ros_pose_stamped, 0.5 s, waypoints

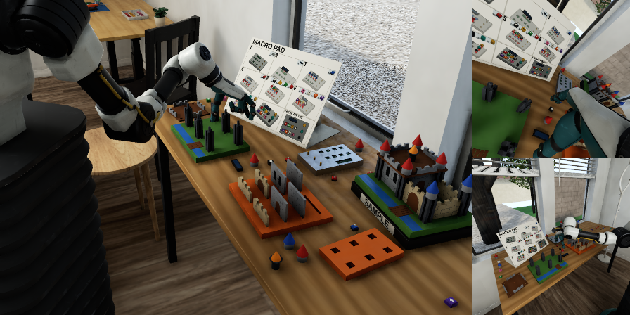R 572 -363 146, -1 0 -100, 47 -88 0, 96, tips 15 -12 123, 23 102 125, 6 106 125, -10 40 66, -21 39 59. Base. Camera -637 -708 728, 84 23 -50, 26 -96 0
pose: {position: {x: 0.5724, y: -0.3627, z: 0.1463}, orientation: {x: -0.970, y: -0.243, z: 0.004, w: 0.001}}
gripper: {position: 0.0960}
thumb: {thumb_x: 0.0147, thumb_y: -0.0122, thumb_z: 0.1229}
index: {index_x: 0.0233, index_y: 0.1025, index_z: 0.1254}
middle: {middle_x: 0.0062, middle_y: 0.1060, middle_z: 0.1252}
ring: {ring_x: -0.0098, ring_y: 0.0399, ring_z: 0.0658}
little: {little_x: -0.0211, little_y: 0.0395, little_z: 0.0590}
base: {forward: 0.0000, left: 0.0000, turn_left: 0.000}

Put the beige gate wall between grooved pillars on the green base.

pose: {position: {x: 0.5514, y: -0.3799, z: 0.1422}, orientation: {x: -0.968, y: -0.250, z: 0.004, w: 0.002}}
gripper: {position: 0.0771}
thumb: {thumb_x: 0.0147, thumb_y: 0.0038, thumb_z: 0.1239}
index: {index_x: 0.0233, index_y: 0.0925, index_z: 0.1254}
middle: {middle_x: 0.0062, middle_y: 0.0940, middle_z: 0.1252}
little: {little_x: -0.0209, little_y: 0.0395, little_z: 0.0591}
base: {forward: -0.0003, left: 0.0000, turn_left: 0.000}
